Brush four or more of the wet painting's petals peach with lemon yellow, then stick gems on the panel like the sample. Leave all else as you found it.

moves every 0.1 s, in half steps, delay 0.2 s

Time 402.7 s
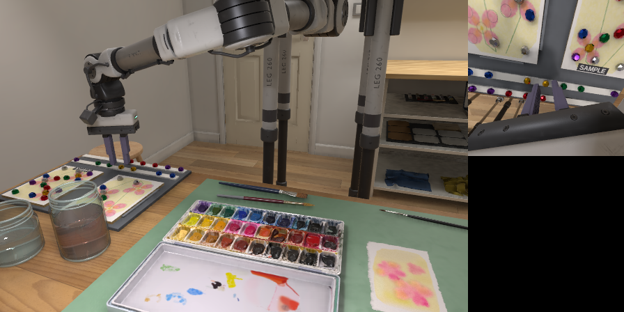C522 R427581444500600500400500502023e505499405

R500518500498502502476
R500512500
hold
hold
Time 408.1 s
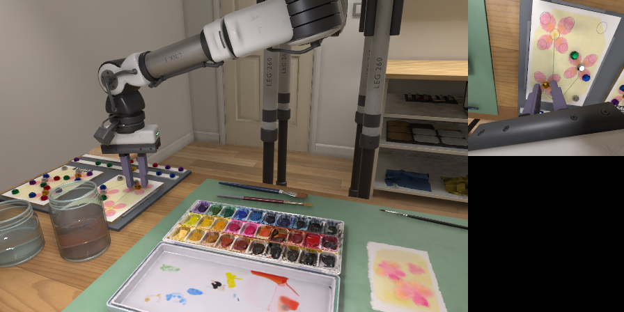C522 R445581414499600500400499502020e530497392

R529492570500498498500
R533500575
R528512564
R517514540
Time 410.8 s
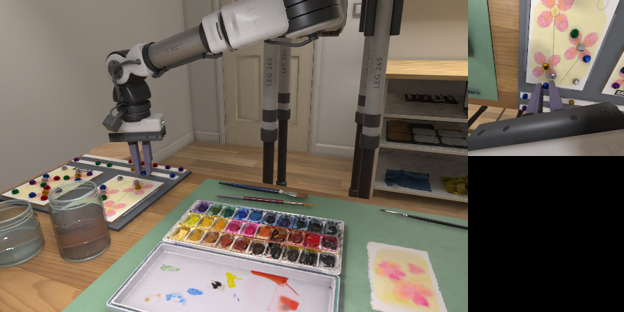C522 R447578423500600500400500502012e528495393

R446502402
R454506417
R467512441
R482516469
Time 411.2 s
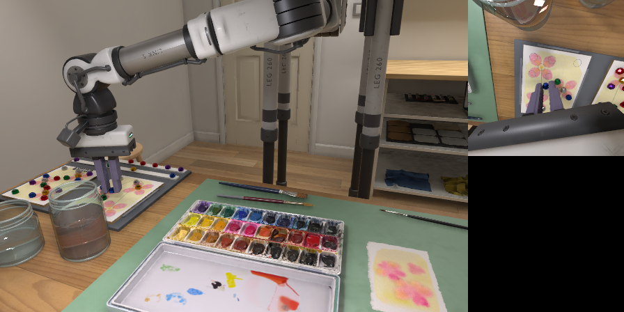C522 R435578399501600501400501502012e522498395

R493518489
R498514498
R500506500
hold
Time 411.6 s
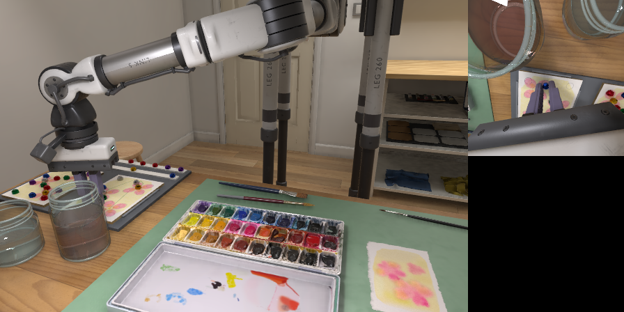C522 R431581391500600500400500502012e518501397

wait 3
R502502502
R502504502
R502506502
R500506500
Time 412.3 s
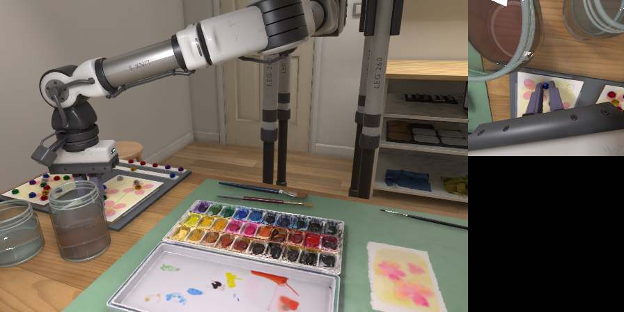C522 R431582392500600500400500502012e518501397

R500504500
R500504500
R500504500
R500500500
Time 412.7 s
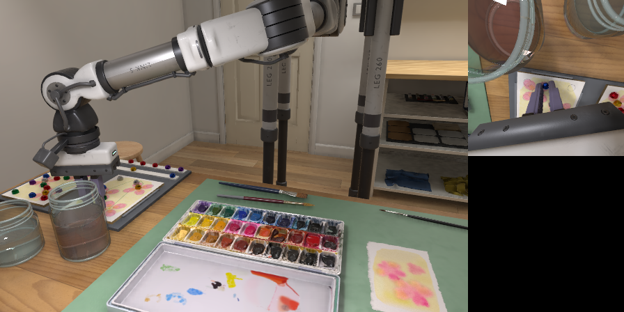C522 R431583392500600500400500502012e518502397

hold
hold
hold
hold
hold
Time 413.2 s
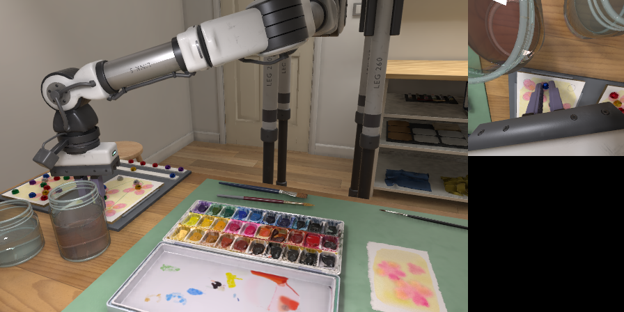C522 R431583392500600500400500502012e518502397

hold
R500502500
hold
hold
R500502500500500500510
R500502500500500500508
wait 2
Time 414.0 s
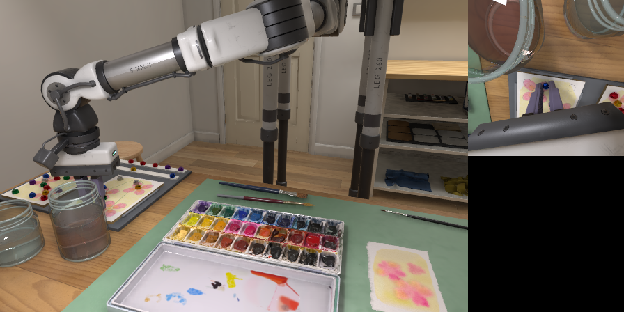C522 R431583392500600500400500502012e518502397

hold
hold
R500494500
R500482500
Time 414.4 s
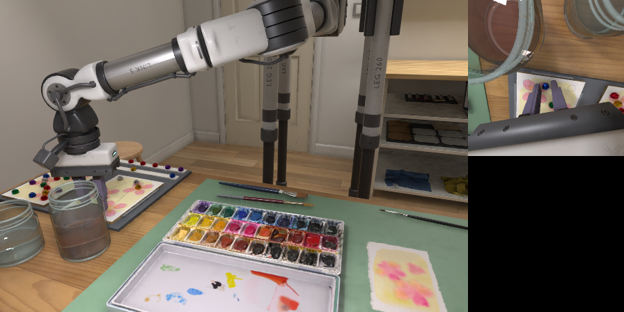C522 R431583392500600500400500502020e518502397

R498476512500506500503
R494480533500516500500
R486488563500528500500
R481492588500536502500
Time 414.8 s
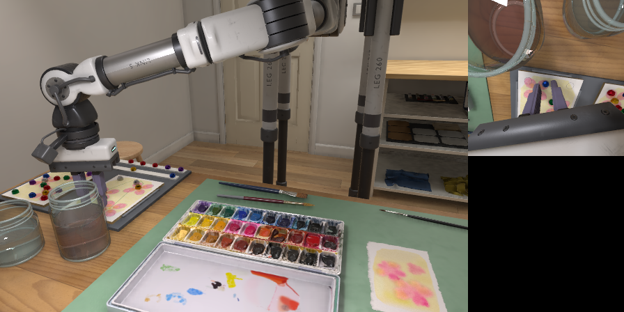C522 R431580392500600500400500504020e518500397

R477496604500540502500
R476498610500540500500
R476498612500540500500
R476500610502540500500
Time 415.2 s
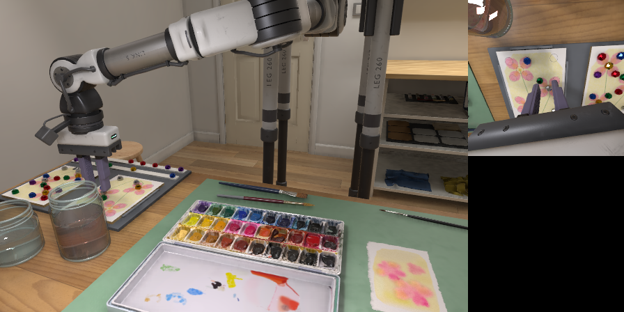C522 R427578408499600500404500527023e515498399

R476500610502542500500
R476500610500540500500
R479504600500538500500
R484512577500534500500
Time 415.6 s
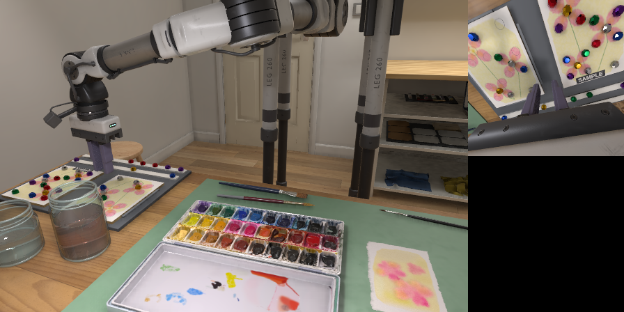C522 R422578431500600500415500553023e506499404

R490514547500524500500
R495510522
hold
hold
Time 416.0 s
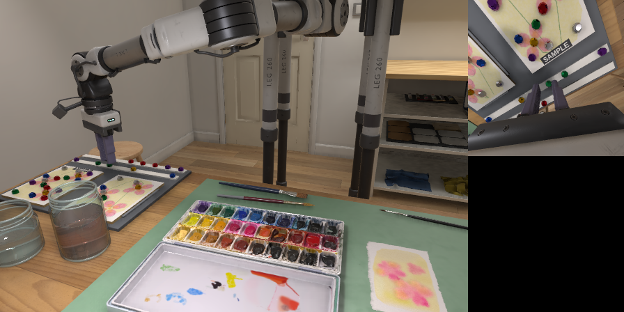C522 R418580448500600500430500571023e498500410

hold
hold
R498510500
R498520500502500500476
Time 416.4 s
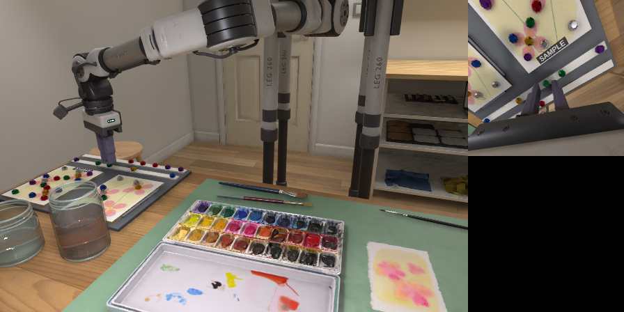C522 R418581448500600500430500572023e498500411

R500518500
hold
hold
hold
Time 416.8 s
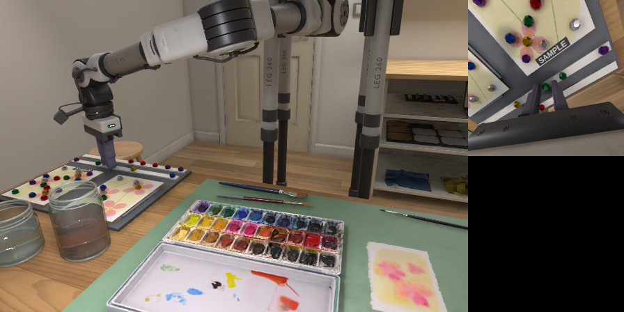C522 R418583448500600501430499572015e498502411

hold
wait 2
R500486500
R501474496
R510472481
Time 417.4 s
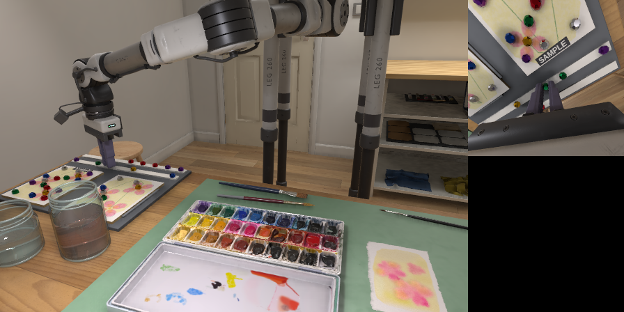C522 R418583448500600501430499572012e498502411

R521484462
R536492438
R546496423
R552496412
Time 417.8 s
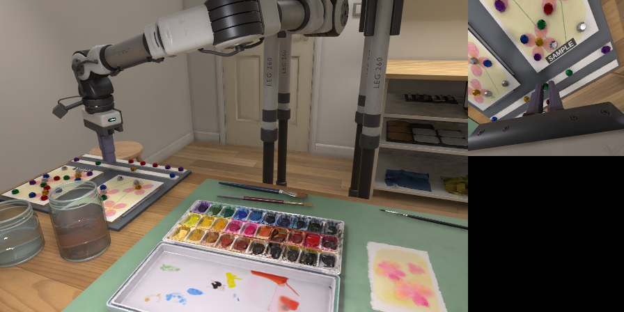C522 R421579443500600501430499572012e501499408

R552498412
R552500412
R549502416
R541506429
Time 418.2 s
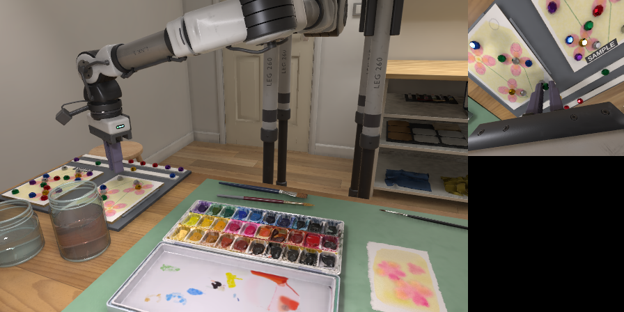C522 R431578426499600501430499572012e514497399

R531512450
R516518472
R505520491
hold
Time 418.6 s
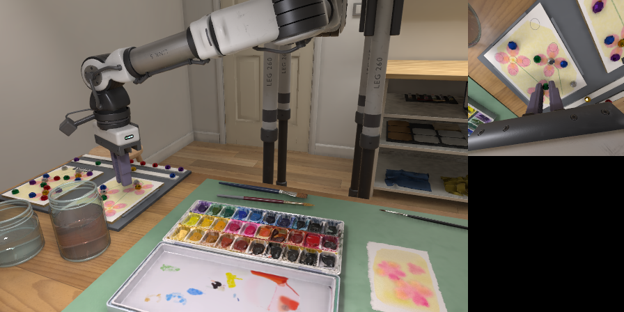C522 R439580412500600501430499572012e524497394

hold
hold
R500500500
hold
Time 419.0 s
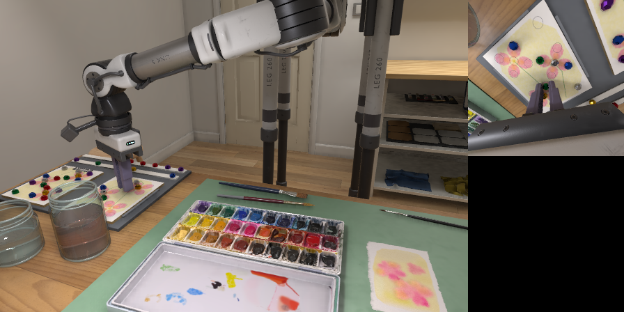C522 R439582412500600501430499572012e525498394

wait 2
R500504500
R500506500
R500506500
R500504500
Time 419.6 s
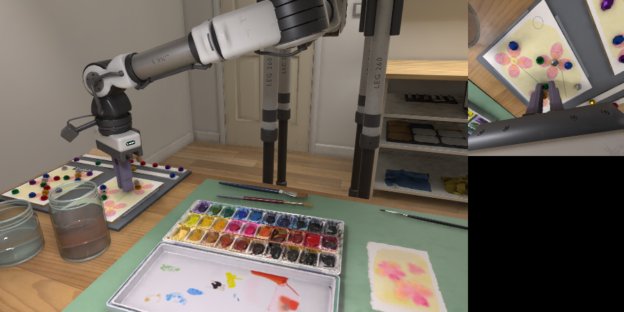C522 R439582412500600501430499572012e525498394

R500504500
R500504500
R500500500
hold
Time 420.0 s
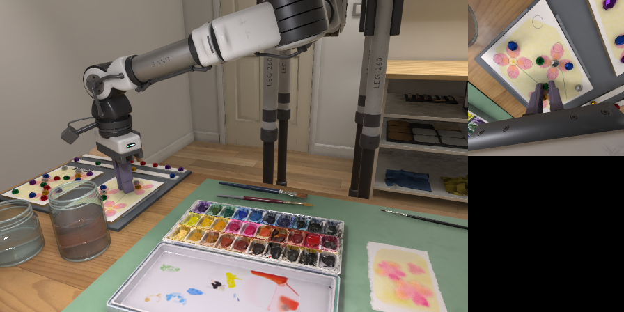C522 R439583412500600501430499572012e525499394

hold
hold
hold
hold
hold
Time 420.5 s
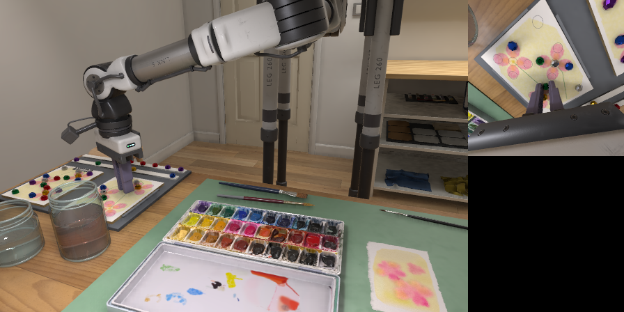C522 R439583412500600501430499572012e525499394

R500502500
hold
hold
R500502500500500500510
R500502500500500500508
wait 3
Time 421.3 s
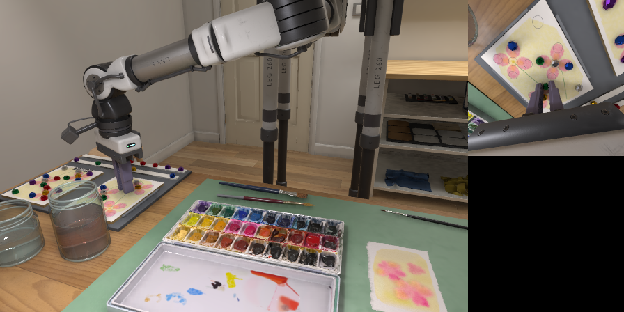C522 R439583412500600501430499572016e525499394

hold
R500494500
R500482500
R504476513500500500503
R510480532
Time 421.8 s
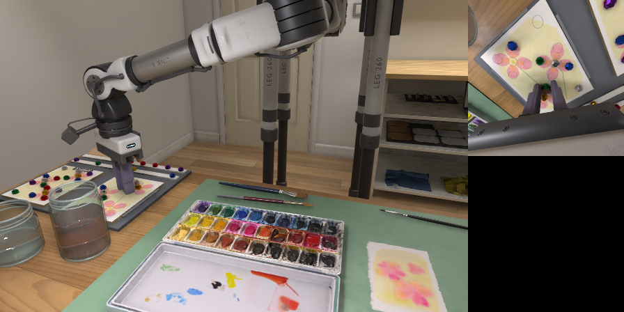C522 R439583412500600501430499572020e525499394

R516488561
R521492585
R527496604498502500500
R528498609
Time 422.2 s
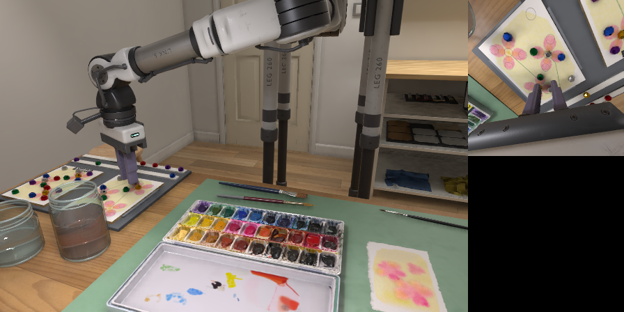C522 R441579418500600501430499572020e525496394

R526504598
R520512577
R514516548
R507510521
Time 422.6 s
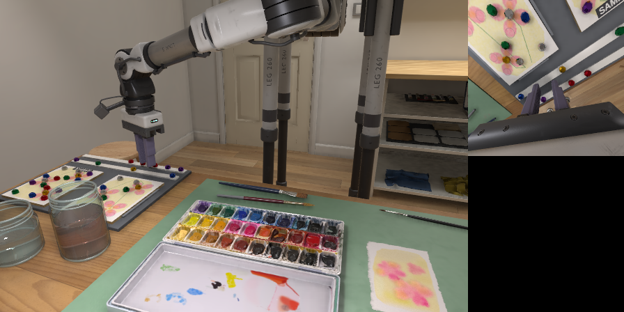C522 R446578437499600499431500572023e522494396

hold
R500500500
hold
hold
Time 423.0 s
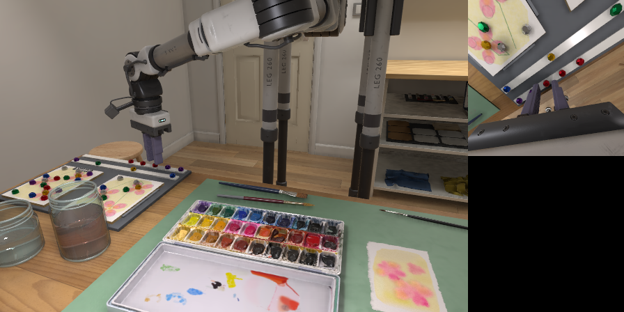C522 R448581445500600500431500572023e520495396

R498510500500500498500
R498520500500498498476
hold
R500506500
R500500500
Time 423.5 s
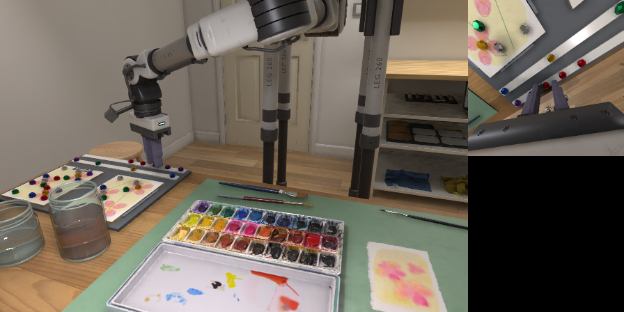C522 R448583445501600500430501572023e519497397

hold
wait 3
R500486500
R498472498502502500500
R492472483502510500500
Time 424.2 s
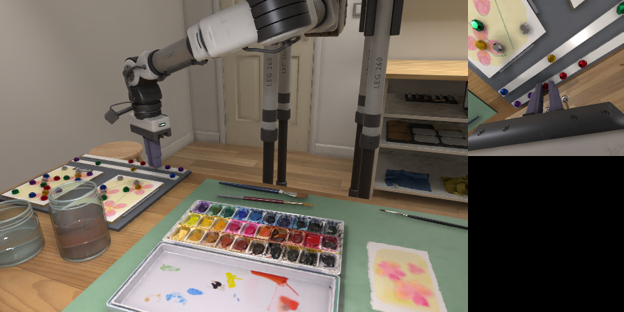C522 R448583445501600500430501572012e519497397

R486484464500518500500
R475492442500528500500
R469494427500536500500
R466498419500540500500
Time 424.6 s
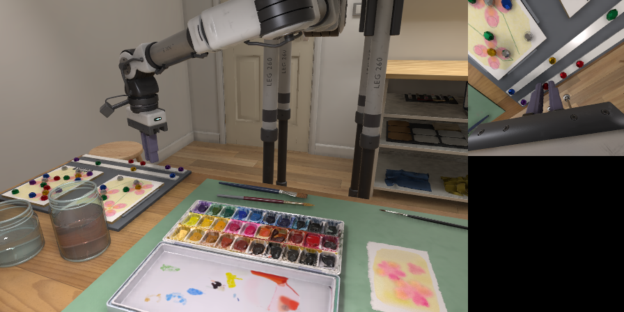C522 R447579442500600500435500576012e520495396

R464500419500540502500
R464502419500540502500
R466502421500540502500
R472506434500534500500
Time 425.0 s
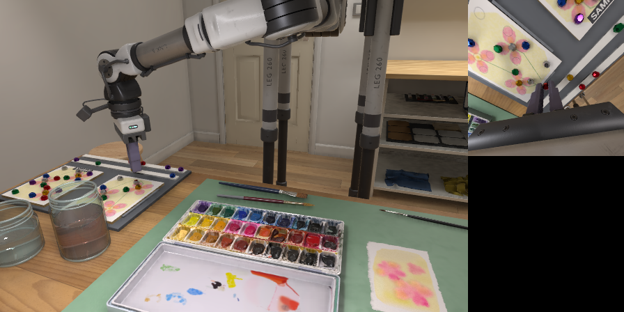C522 R440578426501600501457500590012e521495396

R480510451500526500500
R489516474498514500500
R497518492
R500512500
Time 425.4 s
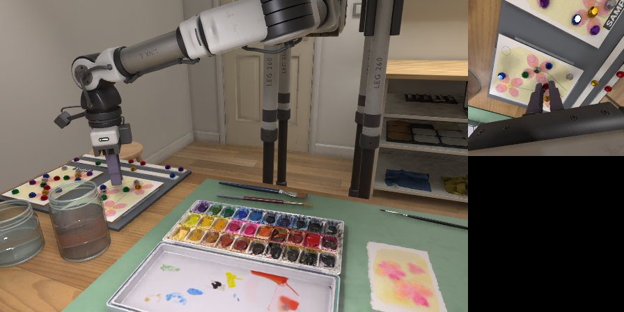C522 R434579413501600501480499598012e520497396

hold
hold
R500500500
hold
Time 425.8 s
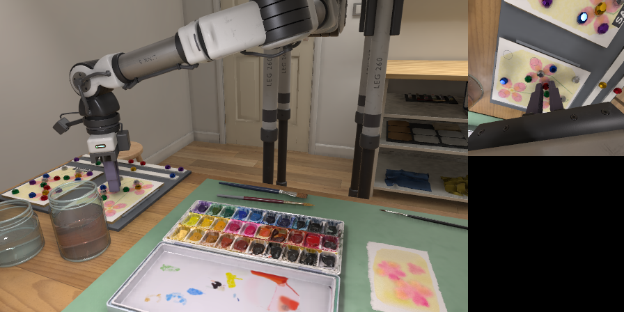C522 R434582412501600500482500598012e519499396

hold
R500502500
R500504500
R498506500
R498506500
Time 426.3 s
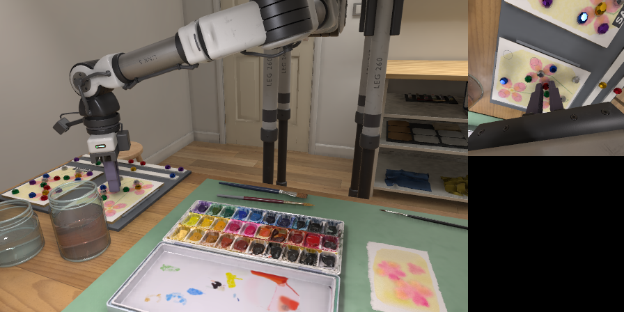C522 R434582412501600500482500598012e519499396

hold
R500504500
R500504500
R500500500
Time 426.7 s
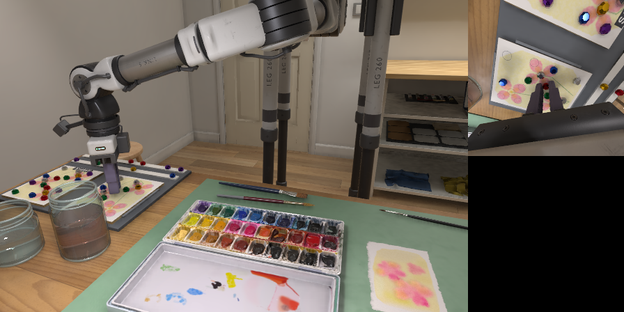C522 R434583412501600500482500598012e519499397

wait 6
R500502500
hold
hold
R500502500502500500510
R500502500502500500508
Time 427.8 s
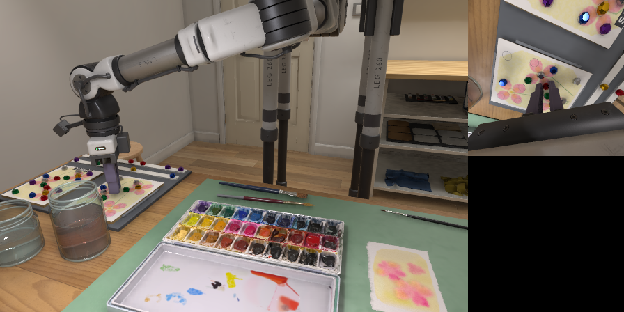C522 R434583412501600500482500598012e519499397

hold
hold
hold
hold
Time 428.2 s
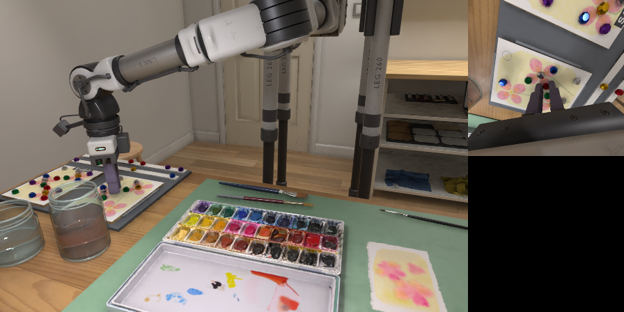C522 R434583412501600500482500598013e519499397

R500492500
R500482500
R495476511500496500503
R484480530500488500500
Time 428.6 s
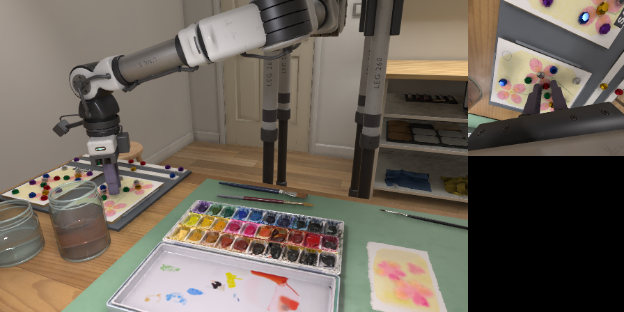C522 R434583412501600501482499598020e519499397

R469488554498478500500
R454494579498468500500
R444496594500462500500
R441498599500458500500
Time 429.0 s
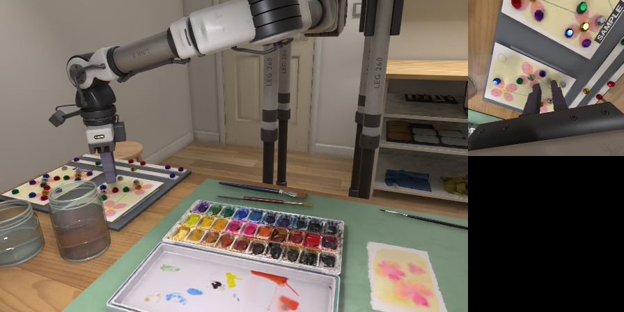C522 R429579419500600500471500596020e516497398

R441500599500458500500
R441500599500460500500
R446504588500464502500
R457512569500470502500
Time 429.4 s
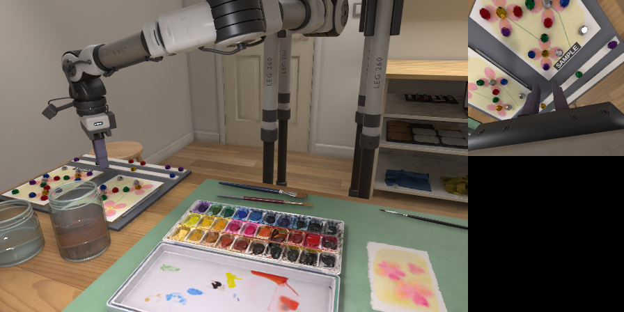C522 R419578437501600500448500586023e501498408

R474516543500480500500
R490510519
R498502504
hold
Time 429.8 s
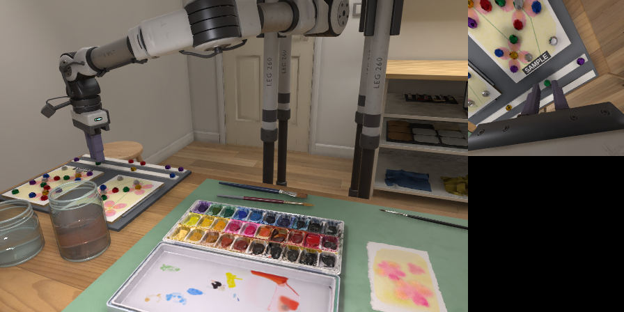C522 R410581452500600500431500572023e491500417

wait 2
R498510500500500502500
R498520498500500502476
R498518498
hold
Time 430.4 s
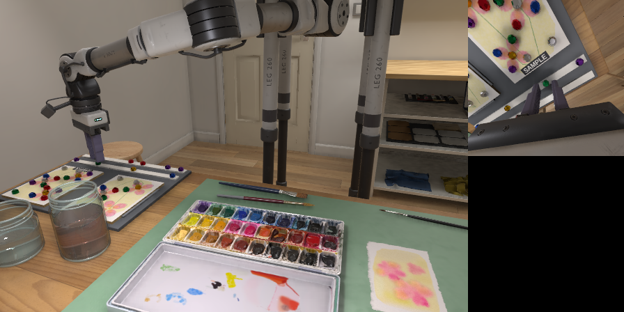C522 R409581452500600500431500572023e491501418

hold
R502500500
hold
hold
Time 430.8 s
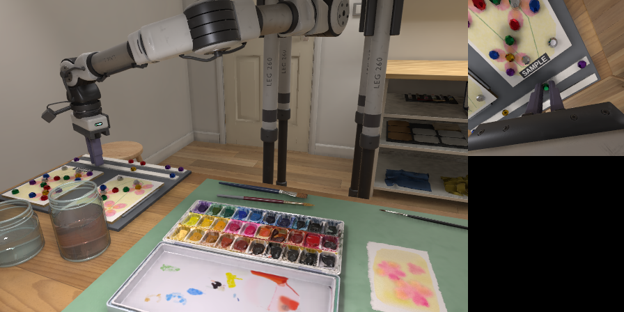C522 R409583452499600500431499572013e490502418

hold
R500486500
R501474496
R503474478
R508484457
